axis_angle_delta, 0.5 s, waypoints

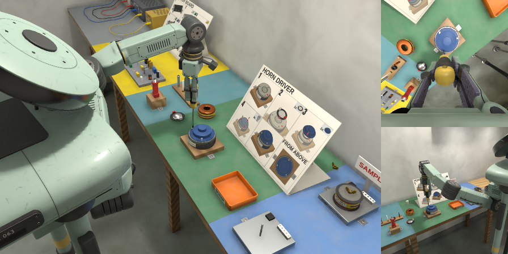R 701 218 231, 1 0 -100, -84 -54 -1, 31. Base. Camera -5 -594 924, 51 60 -62, 76 -65 0

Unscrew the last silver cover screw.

position: 0.2 -0.1 -0.2; rotation: -0.01 0.00 1.00 68.5; gripper: 0.0
